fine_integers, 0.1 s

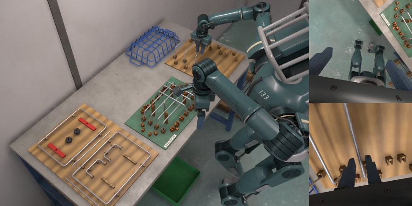R 301 -559 93, 0 0 -100, -82 57 0, 21. L 381 170 429, 0 0 -100, 0 -100 0, 110. Base. Camera 495 849 1290, 4 -64 -77, -100 -3 -3
30065,-55928,9325,-14546,27828,39,2090,38067,16970,42876,31408,11,35,11000,0,0,0

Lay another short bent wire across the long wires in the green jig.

30087,-55918,9052,-14543,27820,28,2090,38062,16993,42895,31408,11,34,11000,-5,5,-1
